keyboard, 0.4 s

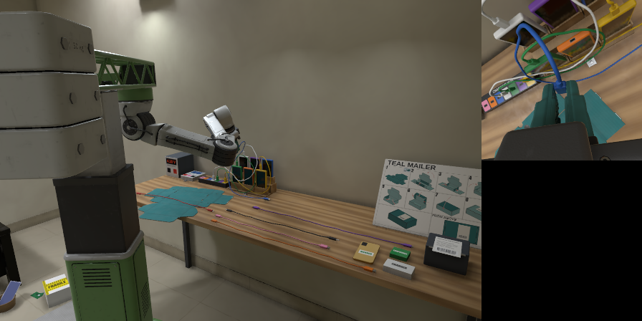R -35 355 1667, 25 86 44, 57 24 -79, 12. Base. Camera 626, -1 25 97, 100 3 0

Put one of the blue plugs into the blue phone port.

> d92 r4 w15 i2 q8 l11 x12
